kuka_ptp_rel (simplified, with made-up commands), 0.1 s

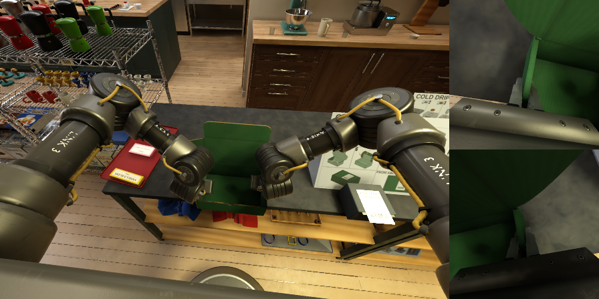R joints 87 8 -121 115 -72 -45 21, 484 -107 42, 50 -1 -86, -2 -100 0, 9. L joints 87 9 -125 121 -73 -49 24, 457 128 38, 50 -1 -87, -2 -100 0, 9. Torso joints 763. Base. Camera 127 7 654, 64 6 -76, 10 -100 0

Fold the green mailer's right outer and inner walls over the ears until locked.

R: PTP_REL {A1 -0.46, A2 -0.10, A3 -0.75, A4 -0.85, A5 1.32, A6 -0.38, A7 -0.99}
R: GRIP(8.3)
L: PTP_REL {A1 -0.08, A2 0.11, A3 0.06, A4 -0.22, A5 0.23, A6 0.05, A7 -0.44}
L: GRIP(0.0)
